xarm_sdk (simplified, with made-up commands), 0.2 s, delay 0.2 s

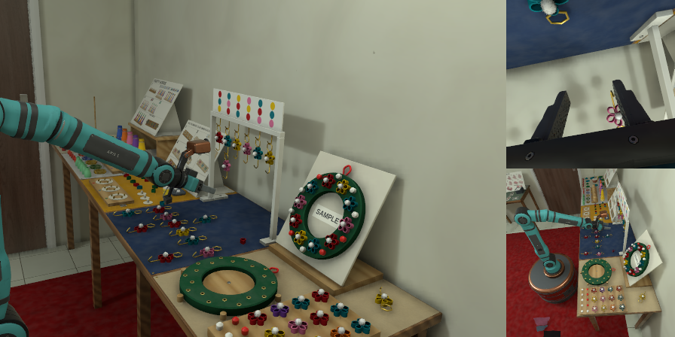R 758 147 120, 89 18 -42, -19 98 2, 56. Base. Camera 91 -1139 601, 54 80 -26, 84 -54 6
arm.set_servo_cartesian([757.7, 146.8, 120.3, 177.5, 65.1, -171.3])
arm.set_gripper_position(431)
base.move(0.0, 0.0, 0.0)

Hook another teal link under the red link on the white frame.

arm.set_servo_cartesian([741.5, 129.9, 87.3, 177.8, 46.3, -171.7])
base.move(0.2, -0.1, 0.0)
